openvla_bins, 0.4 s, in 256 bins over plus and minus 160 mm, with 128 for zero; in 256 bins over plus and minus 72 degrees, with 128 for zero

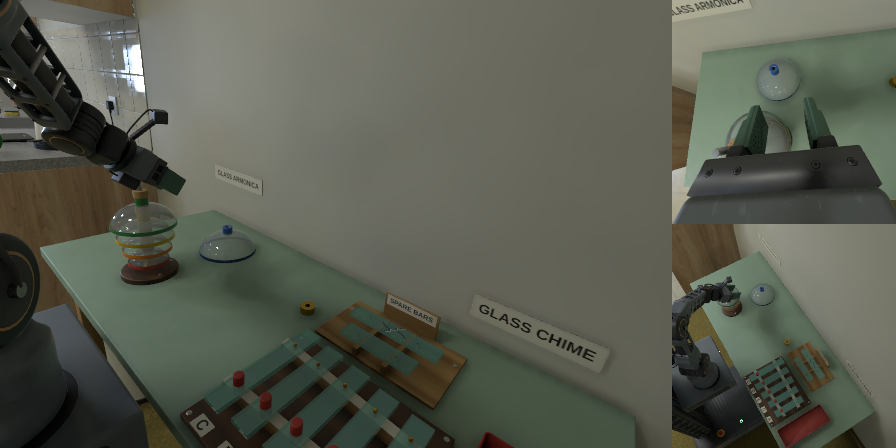R -354 -88 708, 39 37 84, 82 27 -50, 46. Camera 439, 8 -93 -36

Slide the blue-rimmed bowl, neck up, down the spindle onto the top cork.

155 137 191 126 113 125 125
